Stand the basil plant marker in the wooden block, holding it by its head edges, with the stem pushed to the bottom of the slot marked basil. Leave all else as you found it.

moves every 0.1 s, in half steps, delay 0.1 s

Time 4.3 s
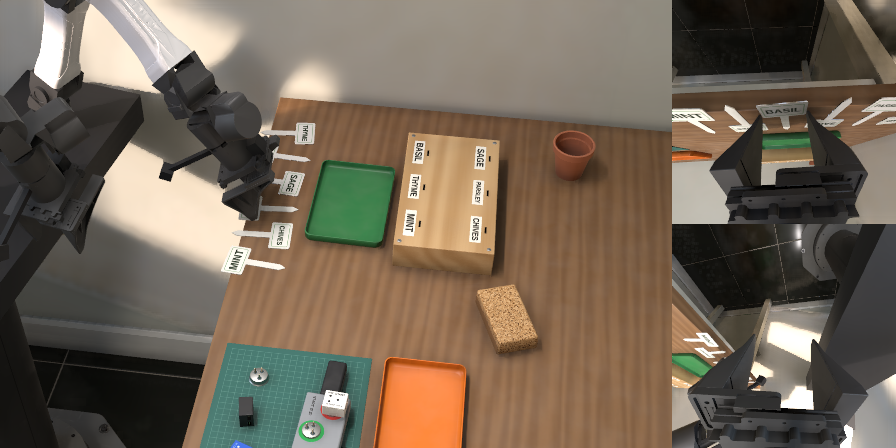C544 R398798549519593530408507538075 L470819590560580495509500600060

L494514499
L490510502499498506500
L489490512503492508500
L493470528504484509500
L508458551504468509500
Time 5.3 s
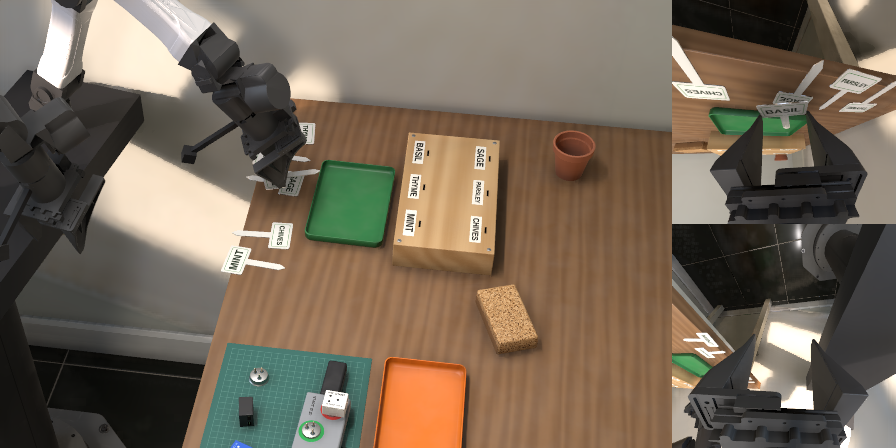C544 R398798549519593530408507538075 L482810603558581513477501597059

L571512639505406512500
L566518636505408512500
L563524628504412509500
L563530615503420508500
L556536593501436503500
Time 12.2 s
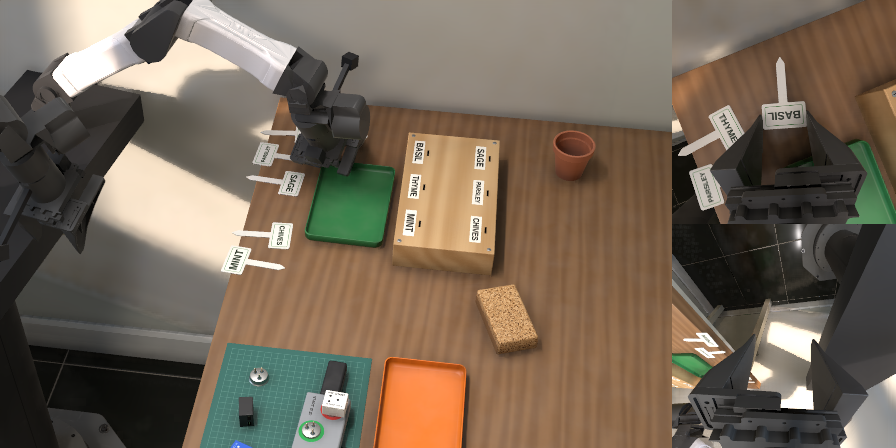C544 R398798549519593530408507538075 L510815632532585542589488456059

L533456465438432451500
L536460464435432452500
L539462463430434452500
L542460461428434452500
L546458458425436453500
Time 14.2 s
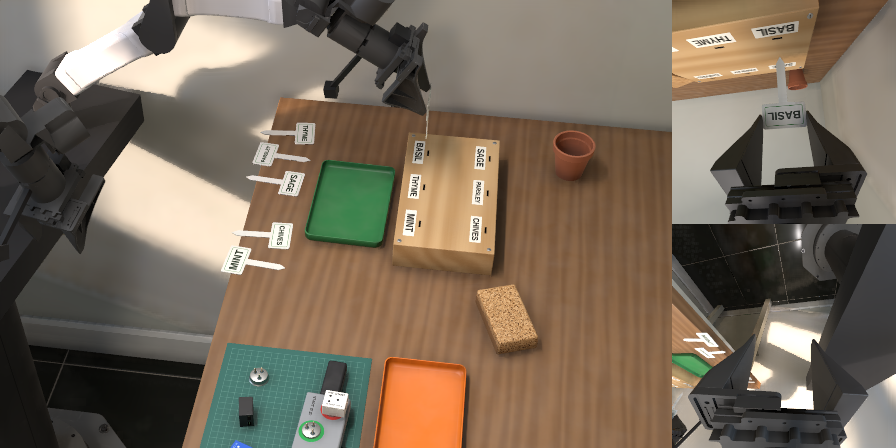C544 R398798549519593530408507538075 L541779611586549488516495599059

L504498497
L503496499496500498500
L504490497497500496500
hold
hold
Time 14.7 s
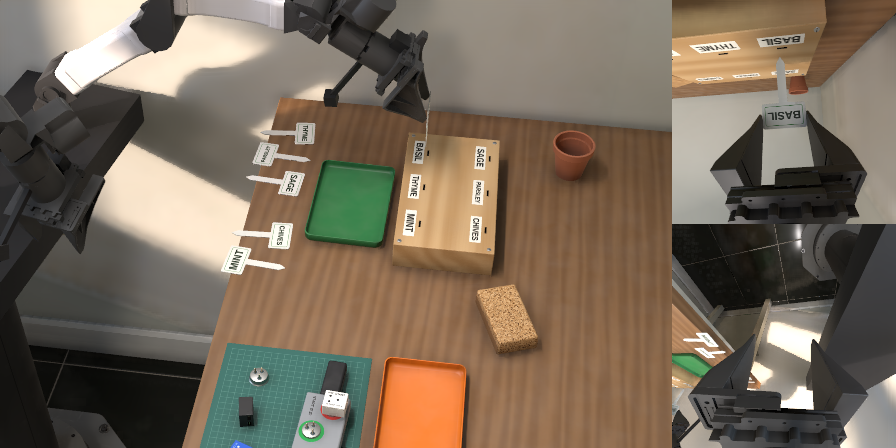C544 R398798549519593530408507538075 L541781611587548487516498599059

hold
L506500501499502497500
L507508504501502498500
L509514504
L510516503
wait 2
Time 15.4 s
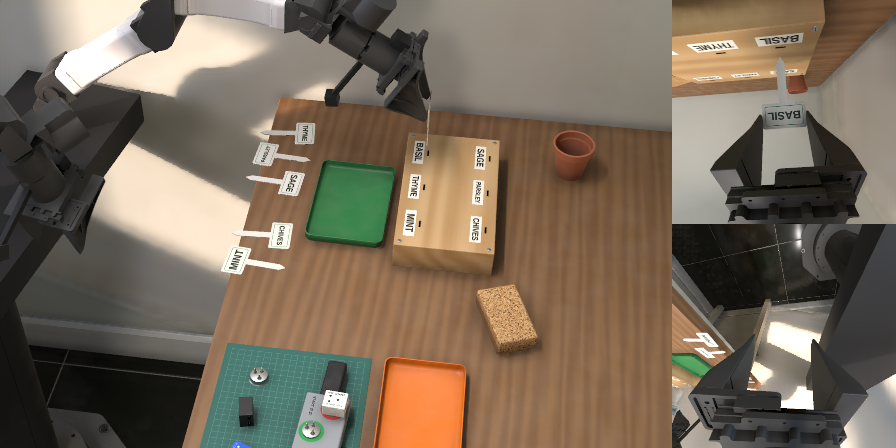C544 R398798549519593530408507538075 L542782612587548487515498599059

hold
hold
hold
L504504500503504499500
hold
hold
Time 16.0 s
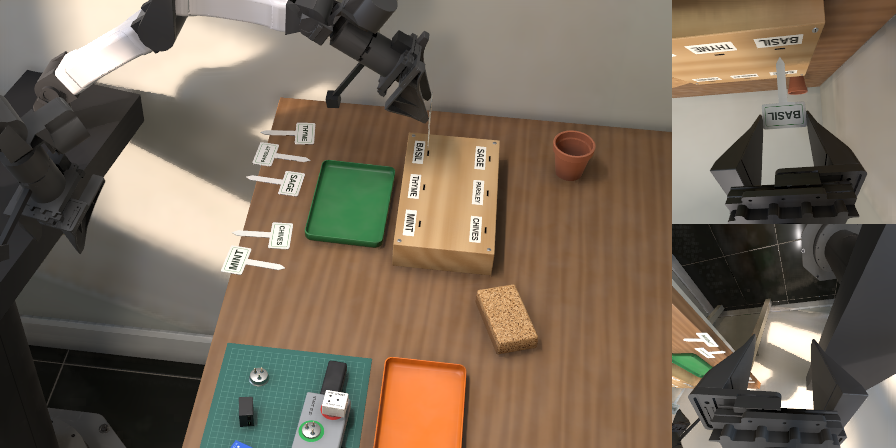C544 R398798549519593530408507538075 L542782612587548487516498599059

hold
L504502497501502498500
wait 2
L503506499500502500500
L503510499502502501500
L504512497
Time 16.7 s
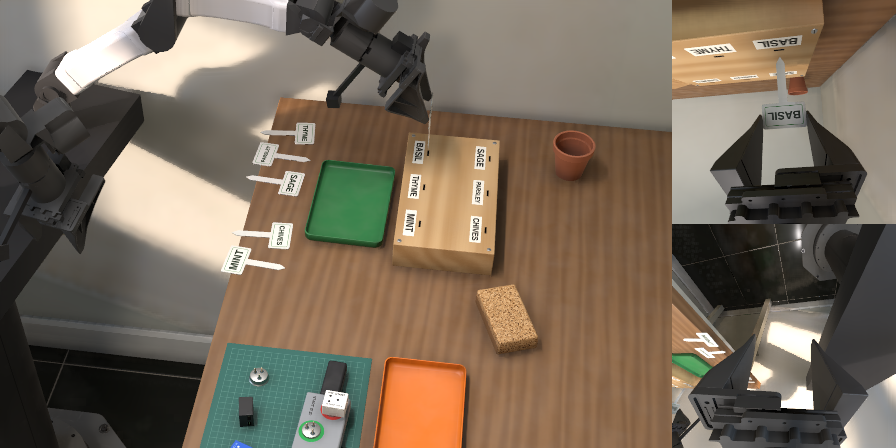C544 R398798549519593530408507538075 L542783612587548487516498599059

L502514496
L502510496502502501500
hold
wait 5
L504504497
L504506497
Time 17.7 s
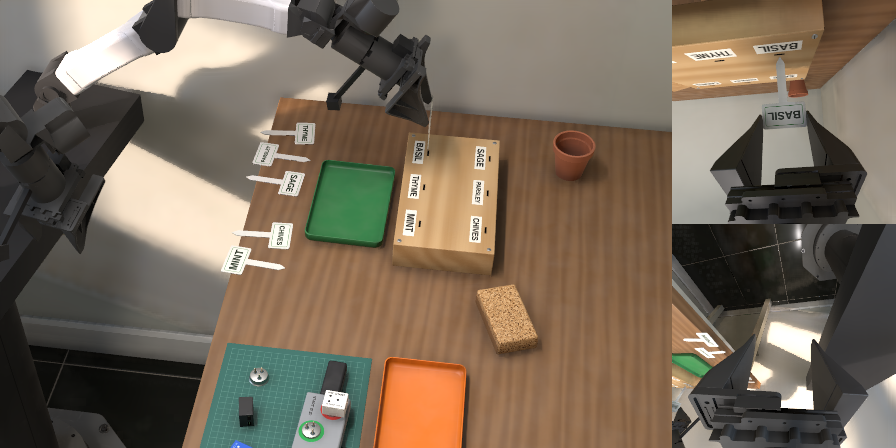C544 R398798549519593530408507538075 L542784612586549487516497599059

L505512498
L505516498
L505518498502502501500
L505518498
hold
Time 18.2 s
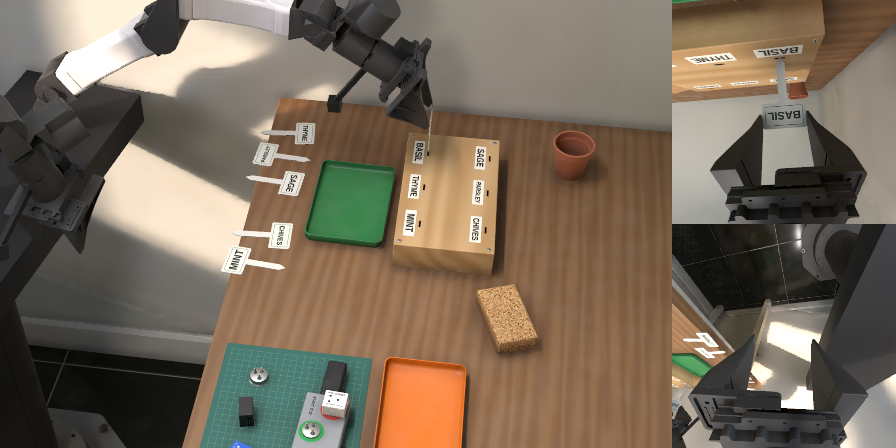C544 R398798549519593530408507538075 L543786611586549487517497599059

hold
hold
hold
L507508499501502498508
L510514498500502496500
L513520497
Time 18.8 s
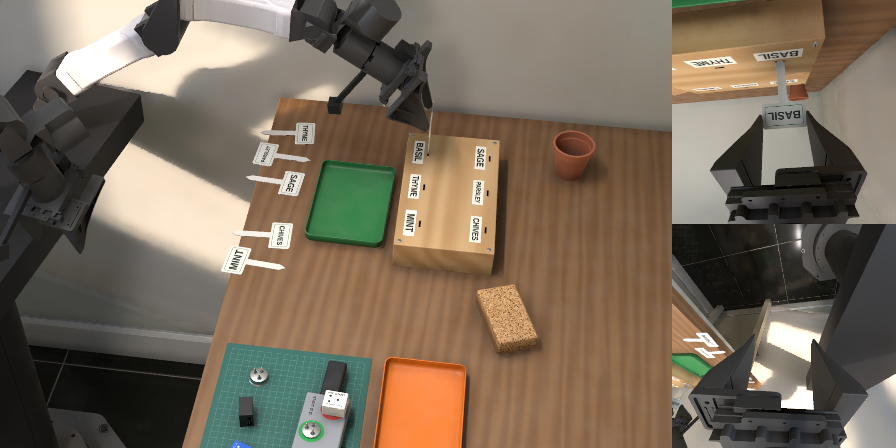C544 R398798549519593530408507538075 L543787612586550487517497599059

L511524496
L509520496
L506522496
L504522496
L506516496500502496500
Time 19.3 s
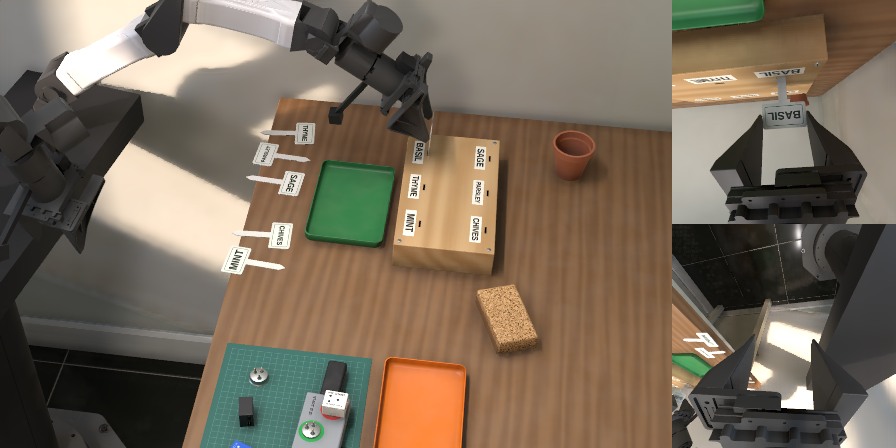C544 R398798549519593530408507538075 L543793612585550487517497599059

L504516497
L501520498500502500500
hold
L501518498
hold
L499516497
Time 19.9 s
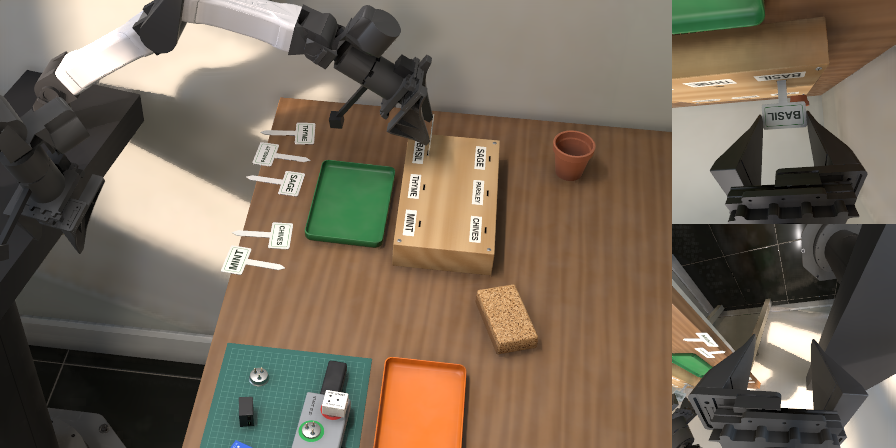C544 R398798549519593530408507538075 L544795612586549487517497599059

L499516497
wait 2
L494518499
L489520499
hold
L489520499
hold
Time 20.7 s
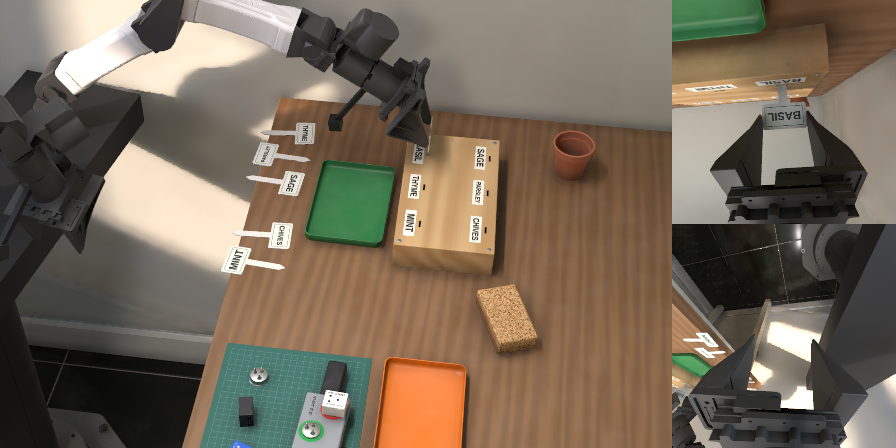C544 R398798549519593530408507538075 L543796612587548487517497599059

hold
L492508498503502504516
L494502499501502503500
L496498500502502501500
L496492500501502498500
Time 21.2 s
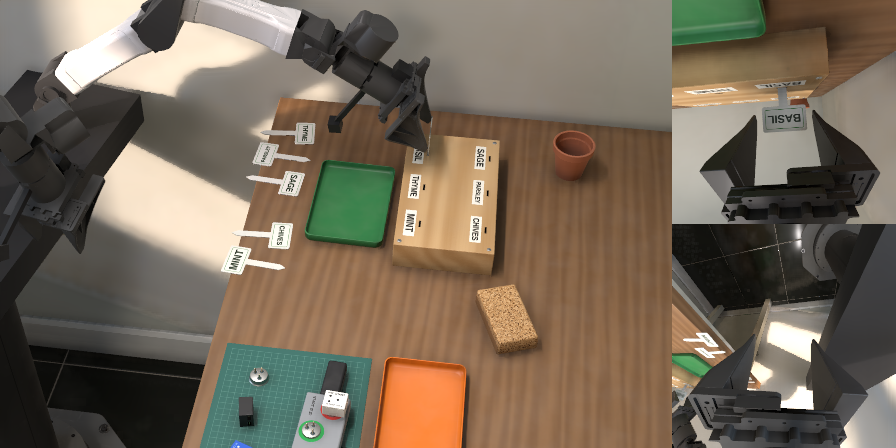C544 R398798549519593530408507538075 L543796611587548487517497599075

L483488503500500500500
L466482505501500503500
L441476511503500513500
L417472514504500524500
L397462518504500536500
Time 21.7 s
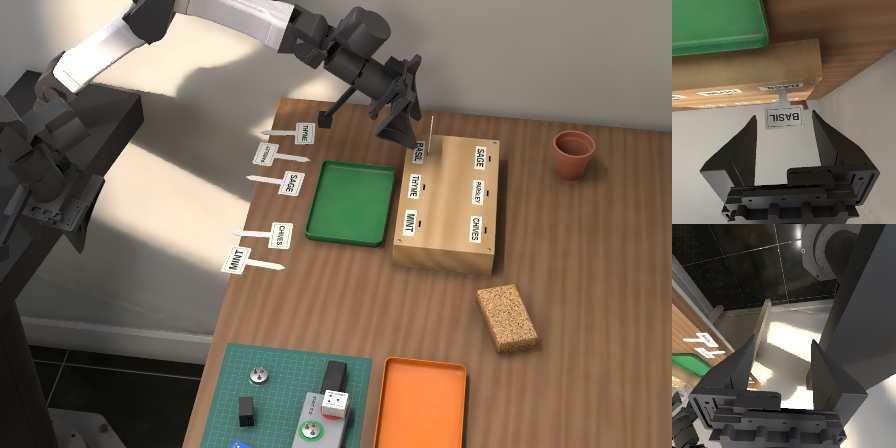C544 R398798549519593530408507538075 L538794612585551487517497599075

L384458518507500544500
L387452515505500543500
L400450512503500538500
L424454509502500528500
L451462504501500516500
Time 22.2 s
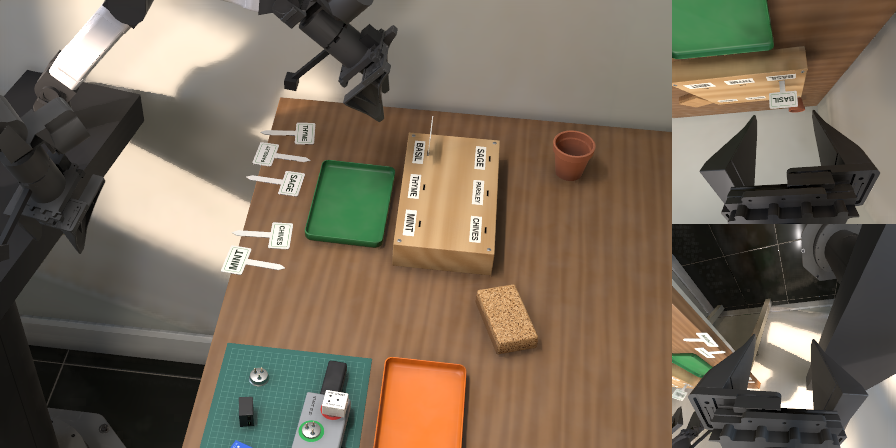C544 R398798549519593530408507538075 L523782615576563489517497598075

L470476501499500511500
hold
hold
hold
hold
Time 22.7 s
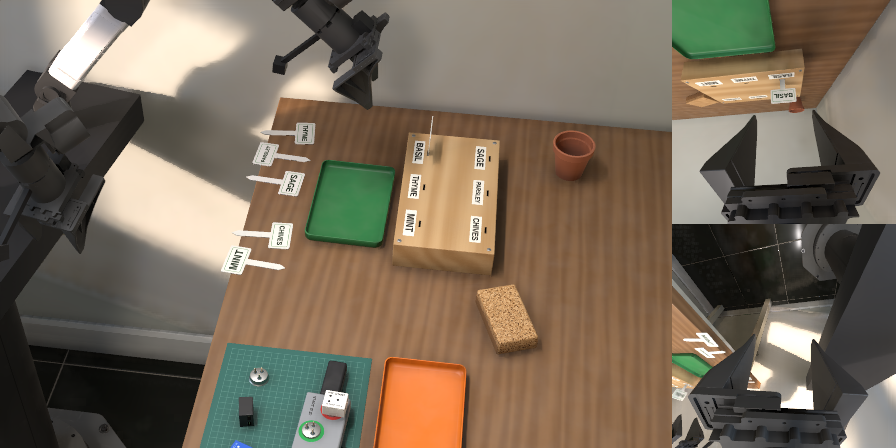C544 R398798549519593530408507538075 L519778616574567489517497598075

hold
hold
hold
hold
hold
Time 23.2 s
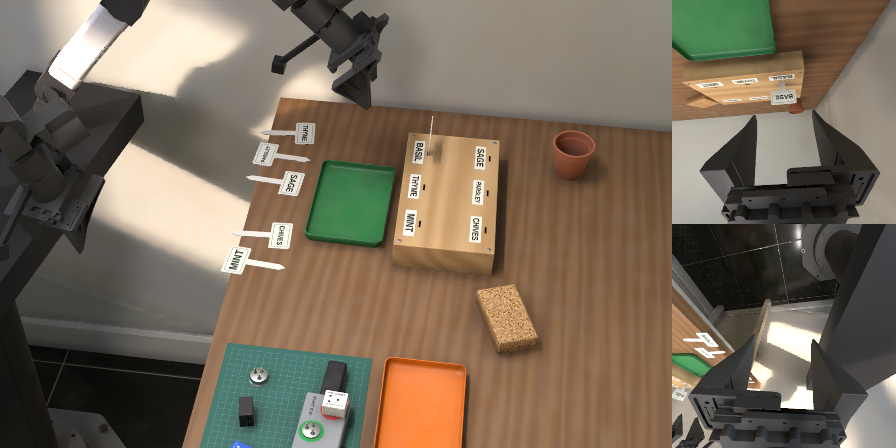C544 R398798549519593530408507538075 L519778616573567489517497598075

hold
hold
hold
hold
hold
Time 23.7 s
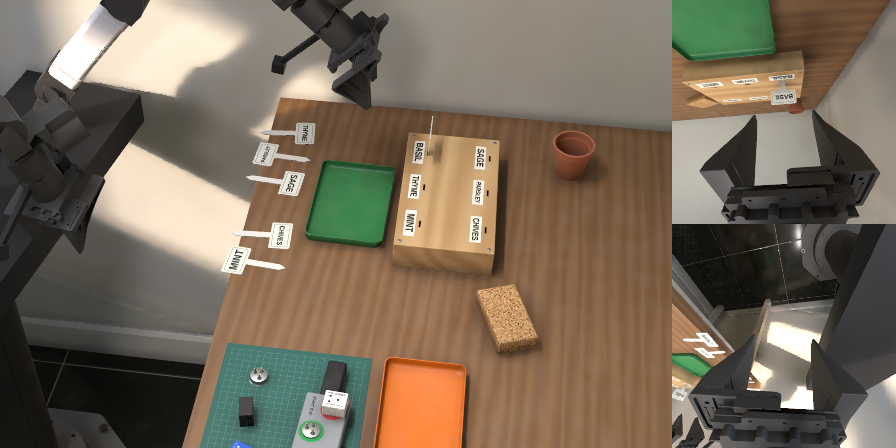C544 R398798549519593530408507538075 L519778616573567489517497598075

done
